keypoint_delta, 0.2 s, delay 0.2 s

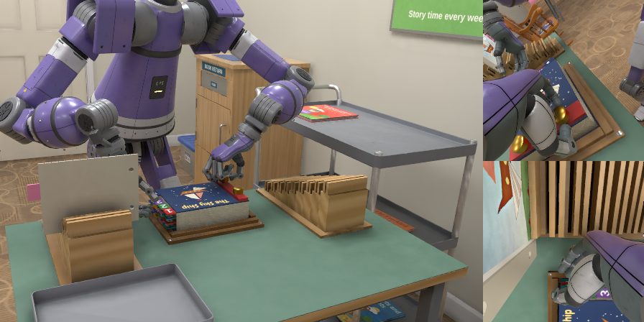R -189 446 1021, 86 50 -11, -49 87 6, 27, tips 15 26 124, 21 68 125, 4 68 125, -12 69 122. L -25 466 1230, 1 100 1, 90 -1 43, 18, tips 17 -24 106, 17 -70 108, 6 -44 73, -10 -40 65. Base. Camera 538, 1 31 95, 100 -4 0

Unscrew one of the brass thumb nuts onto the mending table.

R500500500502496499498504500t500500500i500501500m500500500r500500500 L498499500493500466504499532t500500500i500501500m500500500r500500500 B500500500
